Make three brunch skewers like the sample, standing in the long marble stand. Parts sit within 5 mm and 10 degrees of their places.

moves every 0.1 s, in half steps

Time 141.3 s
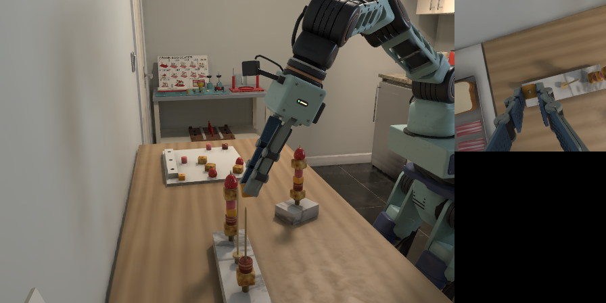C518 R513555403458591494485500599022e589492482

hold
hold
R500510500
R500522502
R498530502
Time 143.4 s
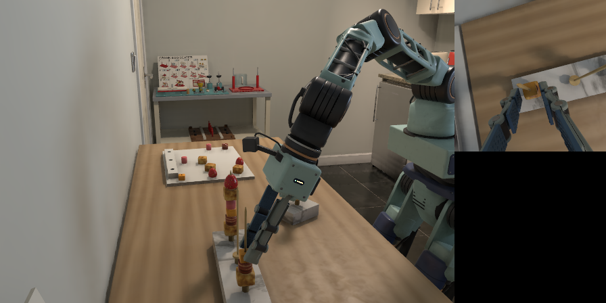C518 R514586403458591494485500599033e585499482

R552480511
R571472522
R558470558500502500500
R529476597
R503482622500502498500e508428586
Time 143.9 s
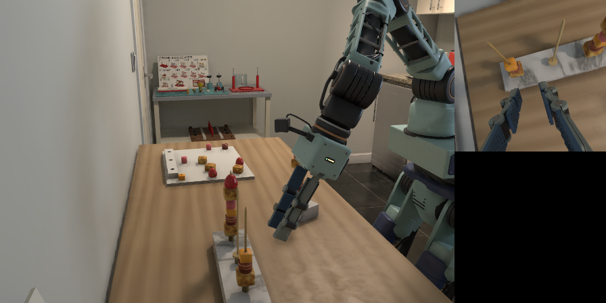C518 R527580416457590494486500599033e591479492

R489484624500504498500e506444586
R481488627
R479492627502504496500
R473496627502504498500
R469500621502504498500
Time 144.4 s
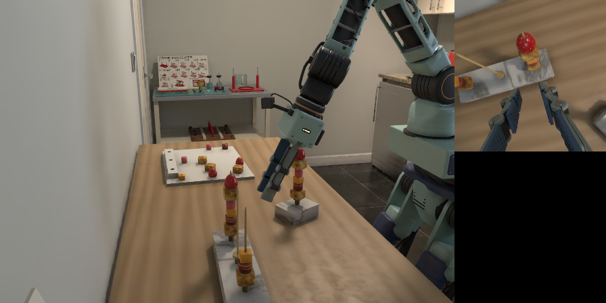C518 R522577449457590495489501599033e595466513

R465504623502504498500e504482566
R461506617e500490564
R455510619500504500500e498494560
R453514617e494500556
R453516611500504500500e487508554
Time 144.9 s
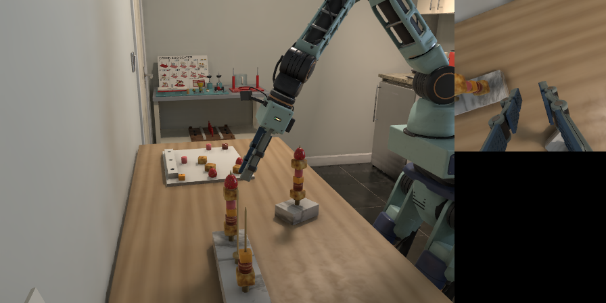C518 R511579482458590496491501600033e595463530

R449518613e484516556
R447518613502504500500e482520557
R447520613
R447520609500504500500
R447518613
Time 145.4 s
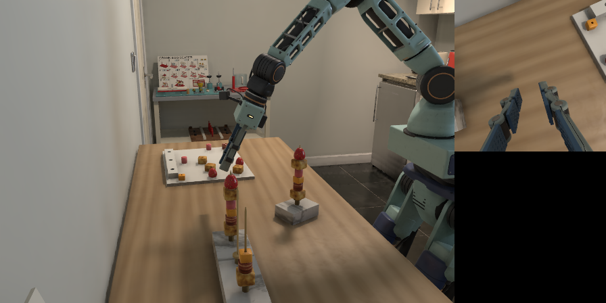C518 R497584513458591498495500600033e590469547

R447518611500504502500
R447518613e482542567
R447520611500504500500
R447518611
R447518611500502502500
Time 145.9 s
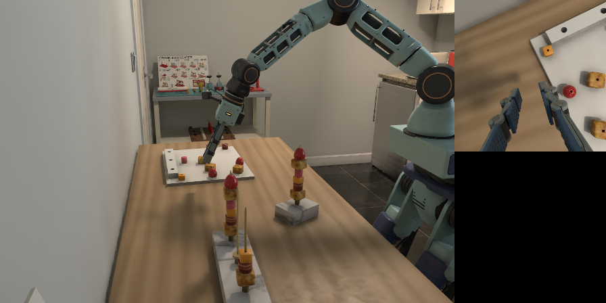C518 R483590544458591499498501600033e585481565

R447518613500504502500
R447520611e483566550
R447520611502504502500e483574546
R447518613
R445518612500504502500
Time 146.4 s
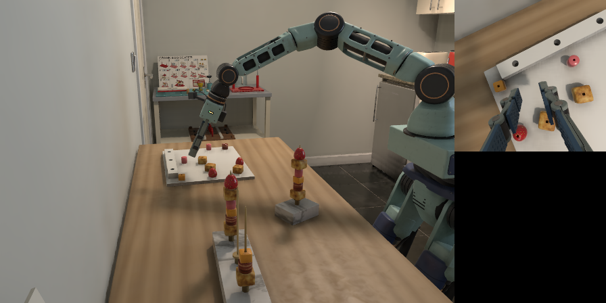C518 R469595575458591500500500600033e580501578

R451516599
R458514583502502502500
R472510559
R481506535502502502500
R488500516
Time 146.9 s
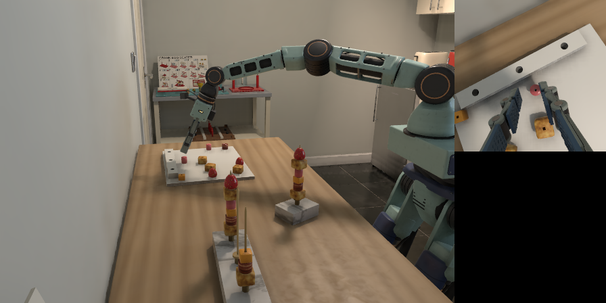C518 R460598594458591500502501600033e574520577

hold
hold
R500500500
R500502500
R500508500
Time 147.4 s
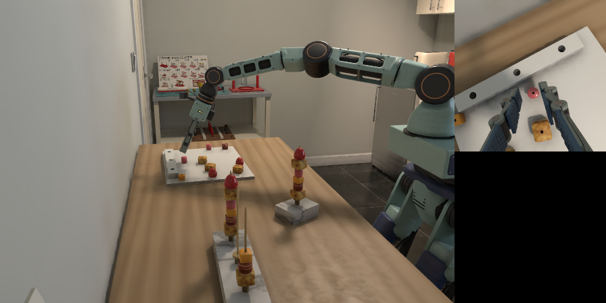C518 R459599595458591501502500600033e574520577

R502518502
R502534502
R500544502
R500540500
R500526500
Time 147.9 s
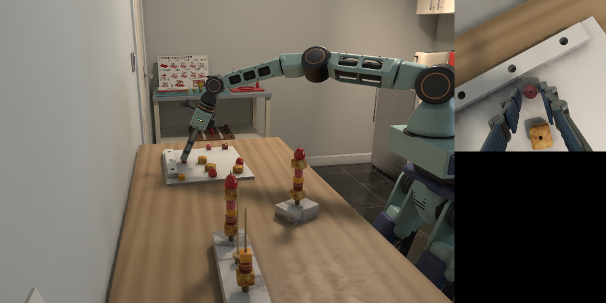C518 R459607595458591501502500600033e573525577

R500512500
hold
R500500500
R502500500500500500485
hold
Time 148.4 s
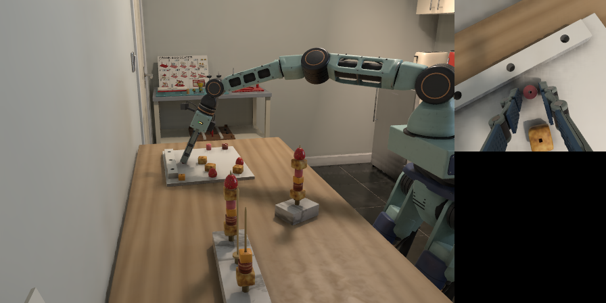C518 R459609595458591501502500600030e573526577

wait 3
R500498500500500500496
hold
R500500500
hold
hold
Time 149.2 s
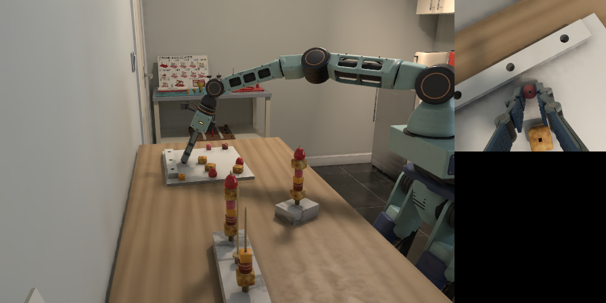C518 R459609595458591501502500600021e573525577

hold
R500488500
R500470498
R502444494
R505428480
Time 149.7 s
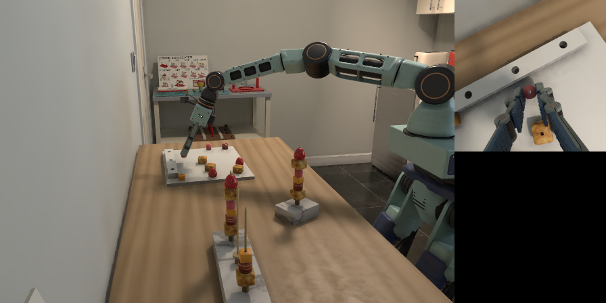C518 R460600594458591501502500600021e574521577

R516430444e524422507
R527446407500498500500
R531460389500496500500
R533466385498496498500
R535468383498496498500
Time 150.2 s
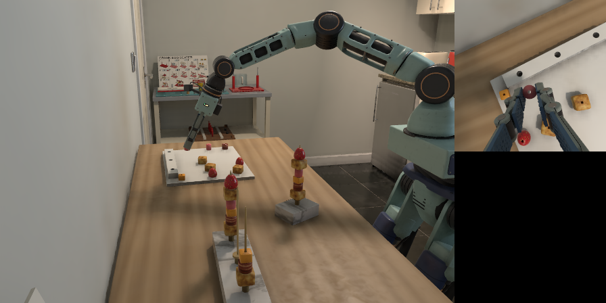C518 R467587568457590500500500600021e580498575

R535468383
R533468385500496498500e511448458
R531468385
R533468383498496498500
R533468385498496498500
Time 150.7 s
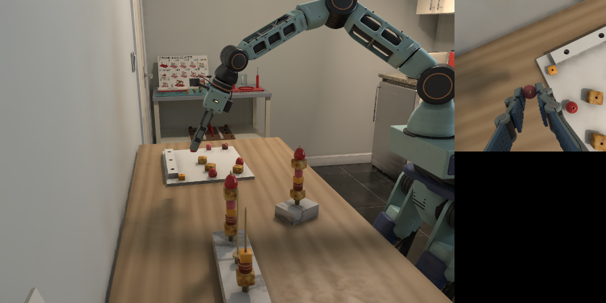C518 R476578536457590499497500600021e583482562

R533470385500496498500
R531468385e507468448
R531468383500496500500e507474450
R533468385e509476448
R533468385500496500500
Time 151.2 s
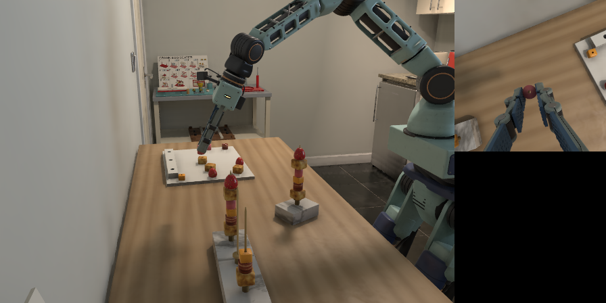C518 R484569505457590498495500600021e586473547

R531468387
R531468383500496498500
R531468383
R531468385498496500500e501498448
R533470385e499502448
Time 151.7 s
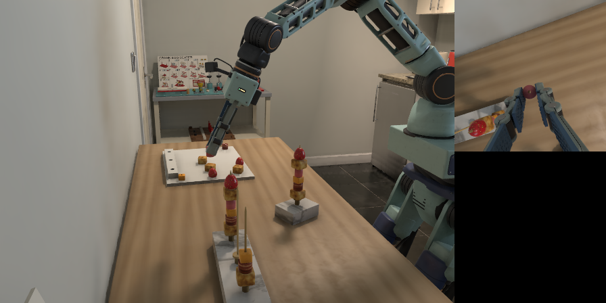C518 R493561473458591496491500600021e587470531

R533474385500496500500e498506442
R531478381500496500500e496512436
R531482379e496516434
R533484379498496502500e496520430
R533488381e498526428
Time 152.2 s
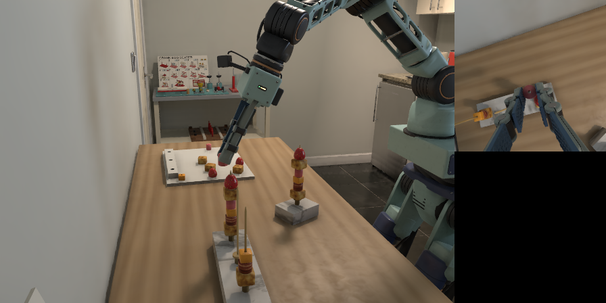C518 R502555441458591495488500599021e586474513

R533492381500496500500
R531496381500496500500
R531498385
R529498393498498502500
R524500409498496502500
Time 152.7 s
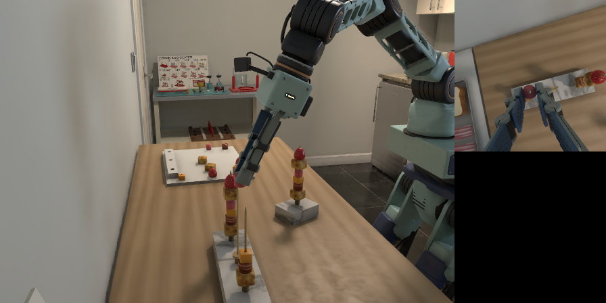C518 R511554410458591494486500599021e587486490

R516500438
R511500462
R504498484
R500500496
hold
hold
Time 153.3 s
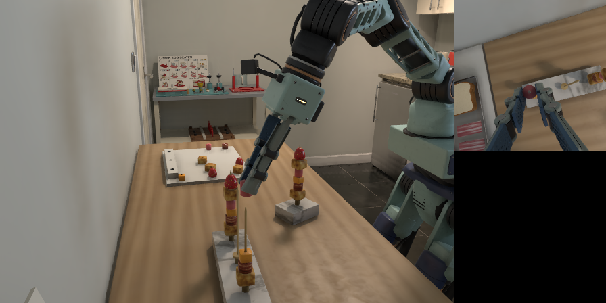C518 R512554403458591493485500599021e589491482

R500510500
R498520500
R498526502
R500528500
R500532500
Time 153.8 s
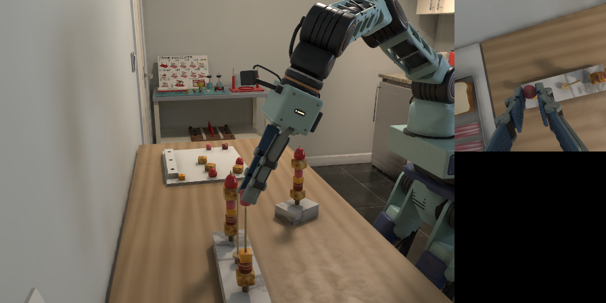C518 R512559403458590493485500599021e588492483

R500540500e490510502
R500556500e486516502
R500570500e486520500
R500572500e488520498
R500562500e492518496
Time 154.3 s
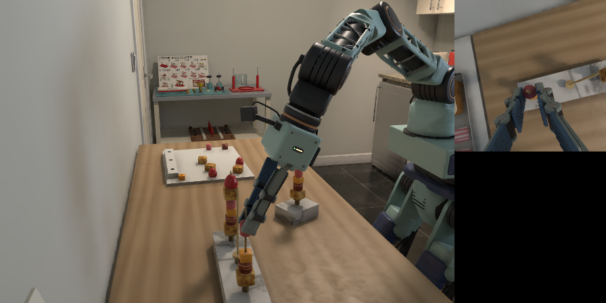C518 R512575403458591494485500599021e585497483

R502542500500500500500e494514496
R502526500500500500511
R500512500
hold
hold
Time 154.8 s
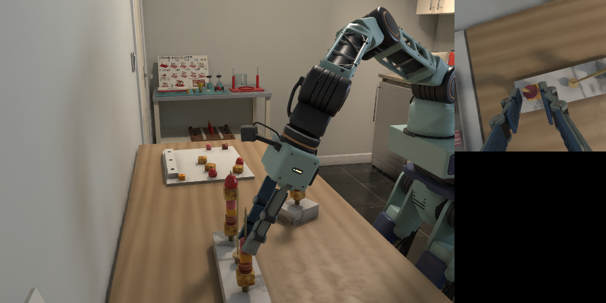C518 R512582403458590493485500599032e584499482

hold
hold
R512496504
R526490505500500500512
R550480511
R567476520
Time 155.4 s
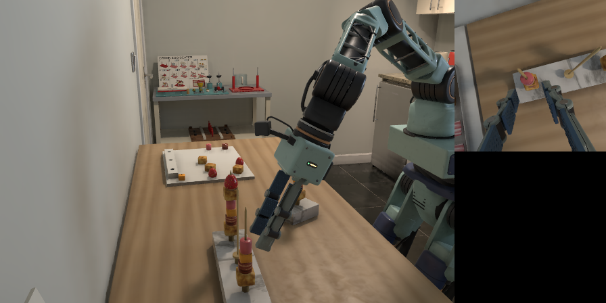C518 R520579405458590493485501599044e586493485

R558478556
R531486593502504498500e512428570
R503492616e506438580
R489498620500504498500e506446580
R483500624500504498500e510454578
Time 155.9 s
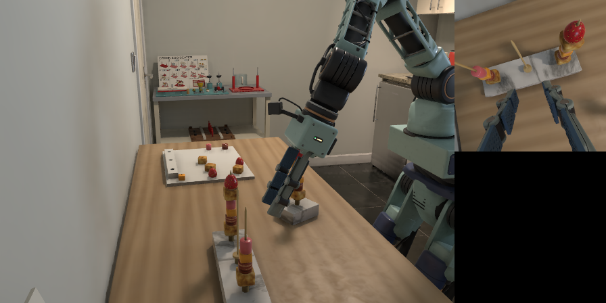C518 R525576432457590494488501599044e591473503

R483500624502504498500e512460572
R483500620502504498500e514464568
R483502620502504498500e518468564
R481502625502506498500e520472563
R483500620e520476559
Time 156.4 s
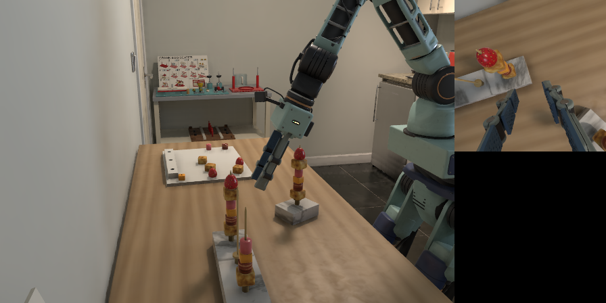C518 R520576465458590496491500600044e596464521

R481500623500504500500e520478559
R481502621500504500500e518484558
R477506619500504500500
R473508619502504500500
R471510621502506498500
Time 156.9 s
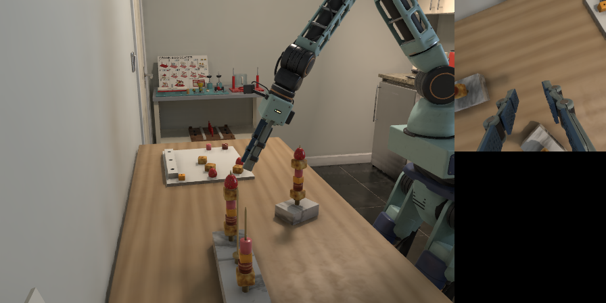C518 R514578498457590498495500600044e601459537

R469514617
R465518615500504500500e492514560
R463520615500504500500e488520562
R459520611500504500500e486526560
R455522611500504502500e484532560
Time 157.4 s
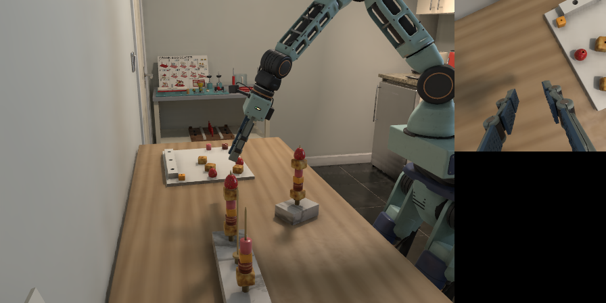C518 R503583529458591499498501600044e598464553

R453526611502504502500e482538563
R455526611502504500500
R455526609500504500500
R453526611500504502500
R453526611500504502500
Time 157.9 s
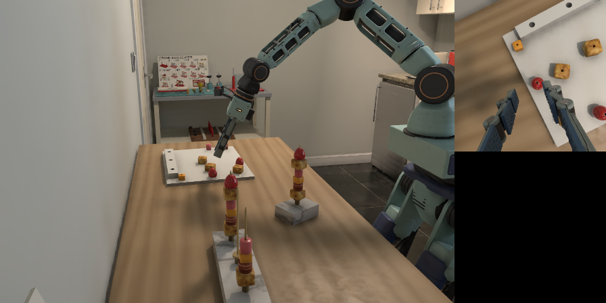C518 R491590560458591500502501600044e593476571

R453526611502504502500
R453526611502506502500e485566554
R455526605
R459524597500504502500
R464520581
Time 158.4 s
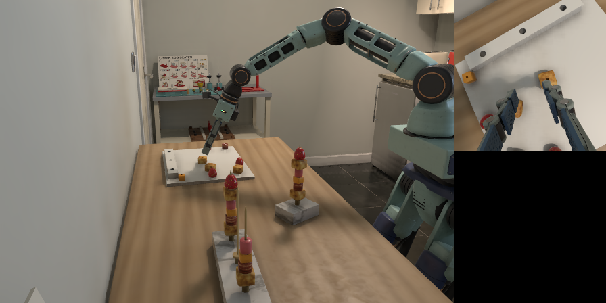C518 R479597588458591502505501600044e589495585

R475512555
R485506534502502502500
R492502514
hold
hold
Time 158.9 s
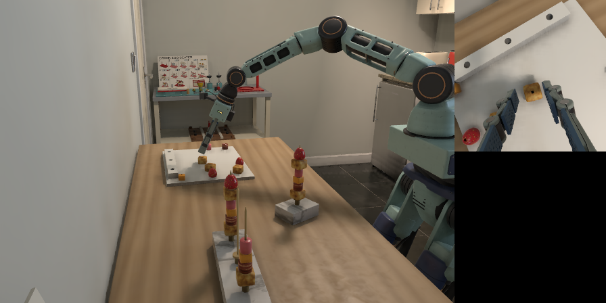C518 R477599595457590503506500600044e588501588

R500498500
R500502500
R500508500
R500518502
R500532502
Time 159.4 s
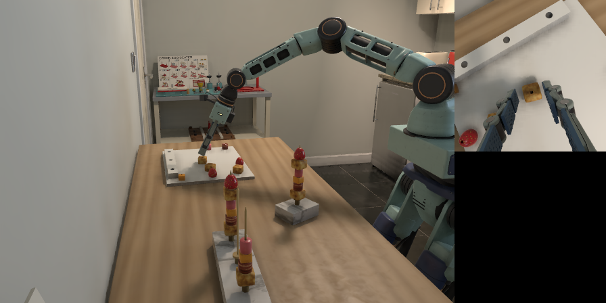C518 R477601595457590503506500600044e587502588

R498544500500498500500
R498538498
R500524500
R502510500
R500504500
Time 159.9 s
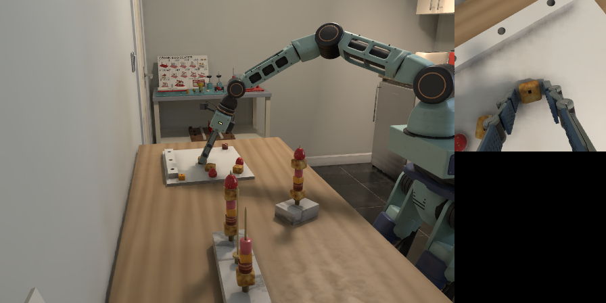C518 R476608595457590502505500600044e585506588

hold
R500500500500500500485
hold
hold
hold
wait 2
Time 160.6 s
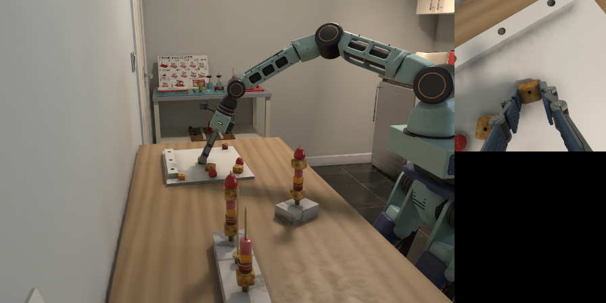C518 R476609595457590502505500600032e585506588

R500488502500500500496
R500472500
R502446494
R503428480e516458496
R510428444500498498500
